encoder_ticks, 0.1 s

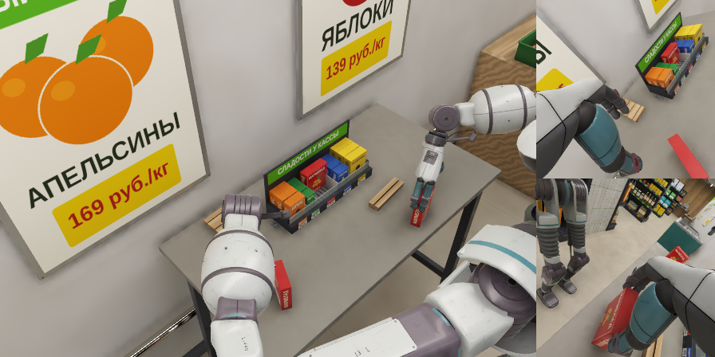R joints 70 72 -74 119 108 -65 -70, 455 -257 108, 0 0 -100, -28 96 0, 93, tips 21 2 153, 34 115 155, 9 115 154. L joints 110 76 -100 118 80 -50 16, 621 327 260, 0 -1 -100, -88 48 0, 82, tips 22 -6 153, 34 -109 155, 9 -110 154. Torso joints 539. Base. Camera -105 829 1338, 55 -44 -70, -66 -75 -5
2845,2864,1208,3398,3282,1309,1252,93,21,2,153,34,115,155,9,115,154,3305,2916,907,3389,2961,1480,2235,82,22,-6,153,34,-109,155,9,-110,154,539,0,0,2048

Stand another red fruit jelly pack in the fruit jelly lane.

2851,2860,1211,3399,3283,1305,1261,78,22,24,153,33,105,155,9,106,154,3305,2916,908,3389,2962,1479,2235,83,22,-7,153,34,-109,155,9,-110,155,538,0,0,2048
